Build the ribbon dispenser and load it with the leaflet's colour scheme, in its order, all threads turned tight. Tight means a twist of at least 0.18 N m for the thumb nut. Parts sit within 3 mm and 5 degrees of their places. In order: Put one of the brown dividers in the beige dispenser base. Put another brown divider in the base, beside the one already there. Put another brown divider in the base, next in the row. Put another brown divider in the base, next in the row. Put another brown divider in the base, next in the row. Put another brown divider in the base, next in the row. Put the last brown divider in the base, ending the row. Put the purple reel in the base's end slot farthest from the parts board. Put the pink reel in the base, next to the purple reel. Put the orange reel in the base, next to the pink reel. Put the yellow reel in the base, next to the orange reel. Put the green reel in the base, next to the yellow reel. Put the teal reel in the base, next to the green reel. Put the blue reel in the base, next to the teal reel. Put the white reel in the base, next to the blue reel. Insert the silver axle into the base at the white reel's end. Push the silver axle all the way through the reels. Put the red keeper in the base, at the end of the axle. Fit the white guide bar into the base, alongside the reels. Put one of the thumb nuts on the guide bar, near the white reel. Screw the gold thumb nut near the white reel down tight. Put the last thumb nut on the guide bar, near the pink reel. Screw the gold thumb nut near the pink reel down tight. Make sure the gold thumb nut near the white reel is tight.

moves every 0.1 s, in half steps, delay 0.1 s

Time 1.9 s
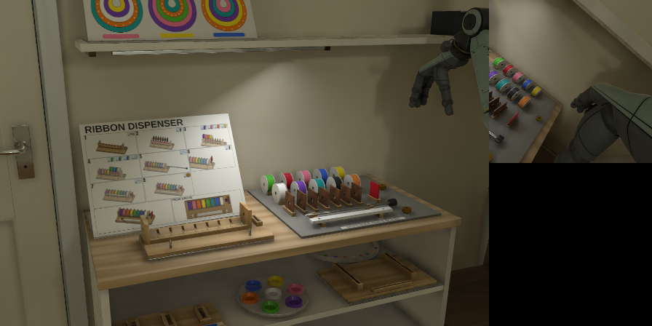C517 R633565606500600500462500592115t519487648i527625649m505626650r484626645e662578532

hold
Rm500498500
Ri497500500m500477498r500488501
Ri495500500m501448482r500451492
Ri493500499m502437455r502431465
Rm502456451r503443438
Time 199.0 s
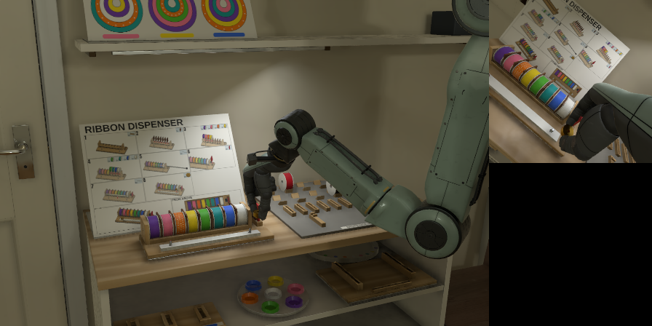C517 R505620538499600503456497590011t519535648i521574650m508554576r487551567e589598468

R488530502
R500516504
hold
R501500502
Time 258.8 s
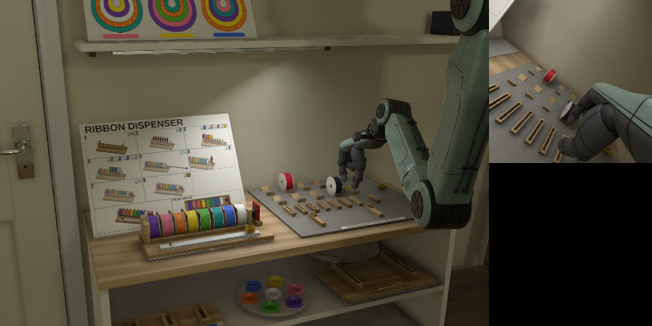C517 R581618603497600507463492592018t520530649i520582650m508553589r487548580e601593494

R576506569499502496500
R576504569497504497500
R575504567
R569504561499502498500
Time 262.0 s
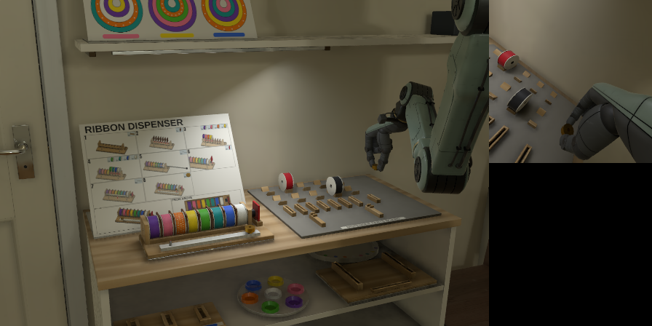C517 R600612620499600504465496593009t520537648i521576650m509553577r487550570e606585511

R423504423498496501500r500502499
R423504423
R423504423498498501500
R423504423498496501500
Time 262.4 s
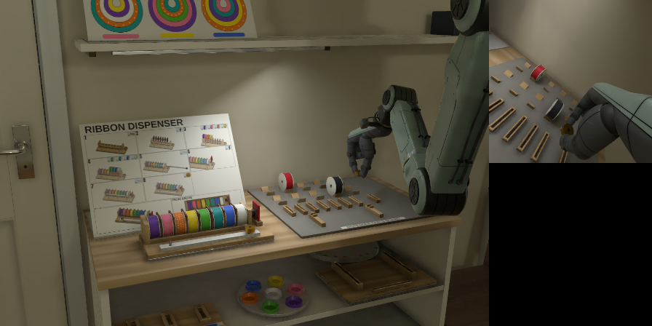C517 R581612601499600504463496593009t520537648i521576650m509554576r487552568e599594493

R423504423
R424504424498496501500
R426504424
R426502424
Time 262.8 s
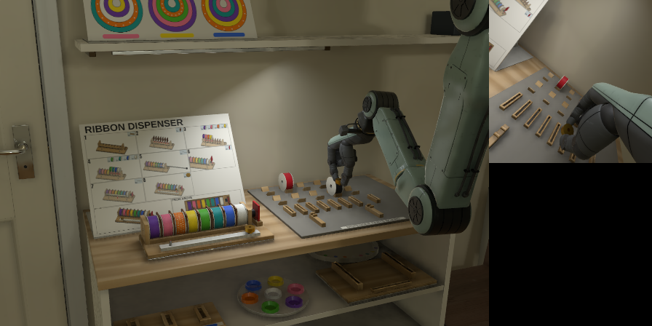C517 R563613584500600504460496592009t520537648i521576650m509554576r487552568e596597480

R426502424498496501500
R424504424
R424504424498496501500
R426502424
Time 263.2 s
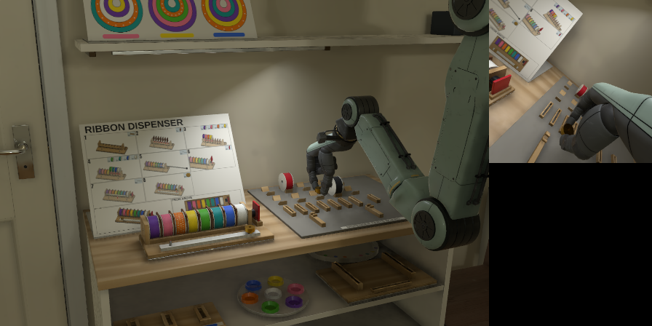C517 R549614569500600504459497591009t520537648i521576650m509554576r487552568e596598472

R424502424501498502500
R423504427
R418504433
R413504437
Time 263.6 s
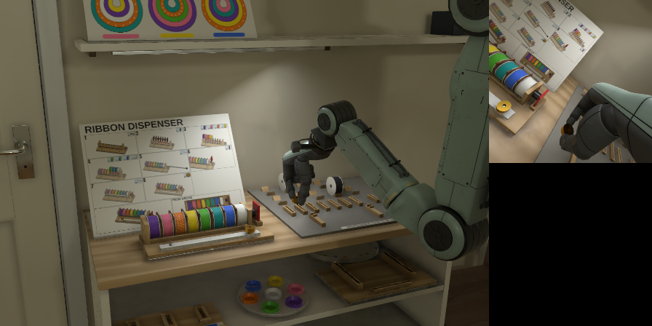C517 R532614552500600505458496590009t520537648i521576650m509554576r487552568e597599466

R408504445498502501500
R404504451498504501500
R401504459498506501500
R400504463499508503500
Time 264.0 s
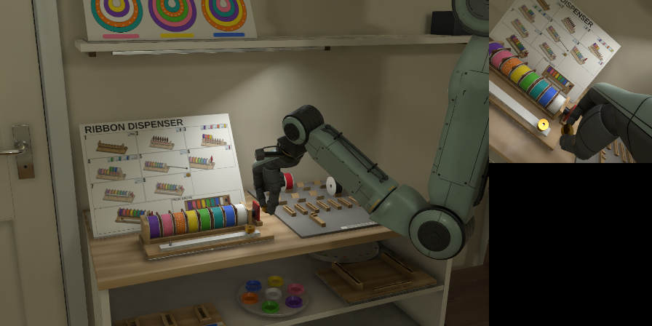C517 R511615540500600504459496591009t520537648i521576650m509554576r487552568e591598468

R400504463499508503500
R400504463498508501500
R398504464498508501500
R398504464501508502500
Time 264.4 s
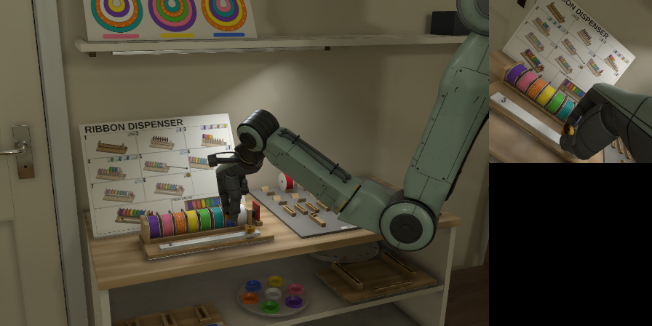C517 R489617532500600504466497594009t520537648i521576650m509554576r487552568e576595471

R398504464501510502500
R403506465499508503500
R414516471499506503500
R430526480500506500500
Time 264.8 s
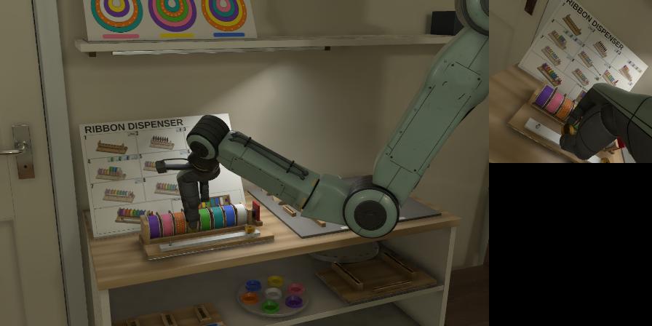C517 R464619523500600504473497596009t520537648i521576650m509554576r487552568e554587472

R460530492
R485528501
R500518504
hold
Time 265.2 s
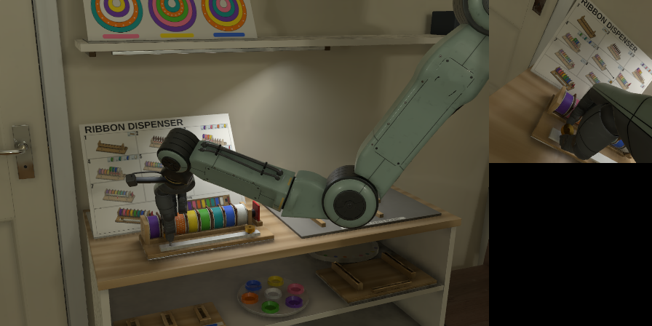C517 R456625521501600504475497597009t520537648i521576650m509554576r487552568e550585472

hold
hold
hold
R503500497
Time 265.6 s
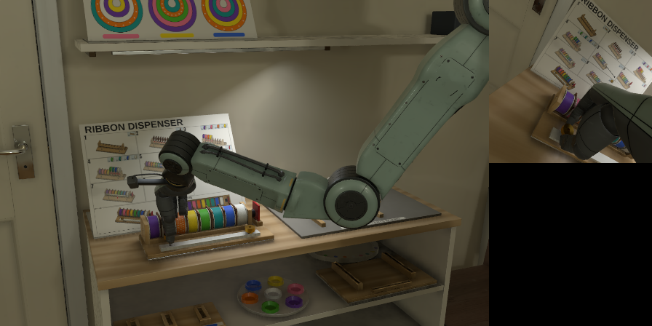C517 R456625522500600504475496597009t520537648i521576650m509554576r487552568e550585472

R504502494502500499500
R502506495
R501510497
R502512499
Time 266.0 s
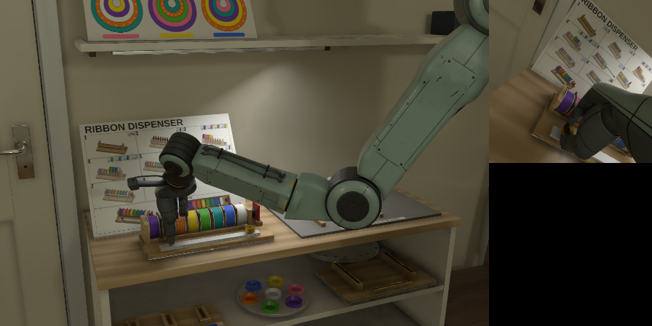C517 R457626521500600504475496597009t520537648i521576650m509554576r487552568e551585472

R501508502
hold
hold
Rt501504499i500496499
